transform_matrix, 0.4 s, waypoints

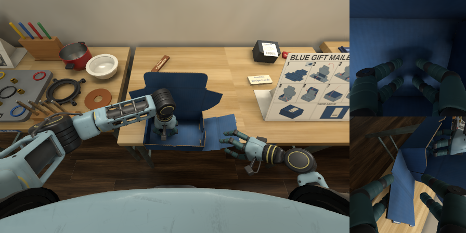R 310 -209 78, 47 65 -60, 35 48 80, 43, tips 19 -30 131, 19 29 131, -19 30 131, -19 -33 131. L 391 35 16, -1 1 -100, 4 100 1, 20, tips 19 20 130, 19 -16 129, -19 -15 129, -19 16 130. Base. Head 0 60. Camera 114 -2 632, 49 0 -87, -1 -100 0
right matrix: -0.807 0.351 0.474 0.310 0.590 0.484 0.646 -0.209 -0.003 0.802 -0.598 0.078; gripper: 0.043; thumb: 0.019 -0.030 0.131; index: 0.019 0.029 0.131; middle: -0.019 0.030 0.131; ring: -0.019 -0.033 0.131
left matrix: -0.999 0.043 -0.005 0.391 0.043 0.999 0.014 0.035 0.006 0.014 -1.000 0.016; gripper: 0.020; thumb: 0.019 0.020 0.130; index: 0.019 -0.016 0.129; middle: -0.019 -0.015 0.129; ring: -0.019 0.016 0.130
base: 0.000 0.000 0.000
head: -0.008 1.055

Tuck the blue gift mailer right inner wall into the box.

right matrix: -0.924 0.277 0.265 0.314 0.383 0.625 0.681 -0.167 0.023 0.730 -0.683 0.124; thumb: 0.019 -0.029 0.131; index: 0.019 0.030 0.131; ring: -0.019 -0.027 0.131
left matrix: -0.999 0.040 0.003 0.390 0.040 0.999 0.001 0.036 -0.003 0.001 -1.000 0.004; gripper: 0.033; thumb: 0.019 0.025 0.133; index: 0.019 -0.025 0.132; middle: -0.019 -0.028 0.132; ring: -0.019 0.026 0.132
base: -0.001 0.000 0.000
